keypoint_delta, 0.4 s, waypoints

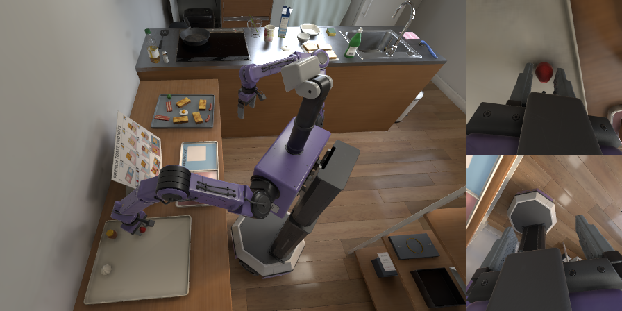R 85 766 862, 0 100 0, 57 0 82, 94. L -397 1013 332, 0 100 0, 43 0 90, 35. Base. Camera 1044, 2 80 60, 100 -2 0

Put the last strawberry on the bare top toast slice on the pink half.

R500500500 L500510500502500504498500496 B500500500
